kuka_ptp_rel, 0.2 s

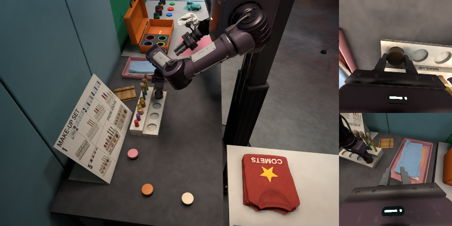R joints 28 85 -131 136 71 -13 -141, 258 -269 169, 81 14 -57, 17 -99 -1, 26. L joints 60 4 -97 78 -69 -34 144, 394 -69 48, 13 -4 -99, 26 97 0, 47. Torso joints 833. Base. Camera 442 918 963, -7 -67 -74, -99 14 -3

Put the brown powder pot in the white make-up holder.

L: PTP_REL {A1 -0.05, A2 0.39, A3 -0.05, A4 0.23, A5 0.19, A6 -0.02, A7 -0.21}
L: GRIP(42.8)
